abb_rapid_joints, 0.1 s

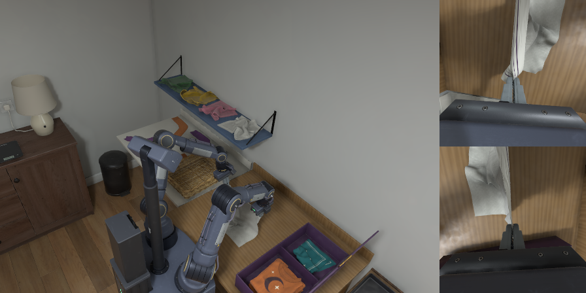R joints -43 32 -37 94 7 51 -86, 505 -103 191, 18 14 -97, 98 1 18, 2. L joints 2 24 13 97 -24 53 -70, 502 176 181, 18 -13 -98, -98 -1 -18, 2. Torso joints 470. Base. Camera -381 -840 1445, 50 63 -60, 80 -60 4
T_ROB_R: MoveAbsJ [-43.3,32.0,-37.4,94.4,6.9,51.2,-85.6], vmax, fine, tool0;
T_ROB_R: g_MoveTo 1.8;
T_ROB_L: MoveAbsJ [2.3,24.0,12.5,97.2,-23.7,53.1,-69.7], vmax, fine, tool0;
T_ROB_L: g_MoveTo 2.1;
Set_torso [470.2];
Set_base [0.0,0.0,0.0];

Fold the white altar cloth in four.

T_ROB_R: MoveAbsJ [-43.1,32.3,-37.3,94.0,7.0,51.4,-85.7], vmax, fine, tool0;
T_ROB_R: g_MoveTo 1.0;
T_ROB_L: MoveAbsJ [2.2,24.1,12.5,97.0,-23.7,53.2,-69.7], vmax, fine, tool0;
